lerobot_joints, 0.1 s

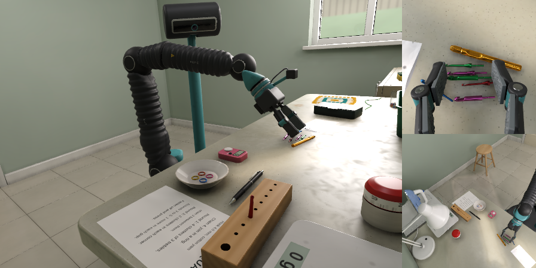R joints -57 -13 113 -9 37 -167, 343 403 33, 45 53 -72, 76 -65 0, 53. Torso joints 97. Camera 991 91 261, -95 7 -32, 10 99 -8
{"j1.pos": -57.5, "j2.pos": -12.7, "j3.pos": 113.1, "j4.pos": -9.1, "j5.pos": 36.6, "j6.pos": -167.1, "grip.pos": 56, "t1.pos": 96.9}

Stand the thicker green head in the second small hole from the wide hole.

{"j1.pos": -57.5, "j2.pos": -13.3, "j3.pos": 113.6, "j4.pos": -10.2, "j5.pos": 36.8, "j6.pos": -165.4, "grip.pos": 51, "t1.pos": 96.9}
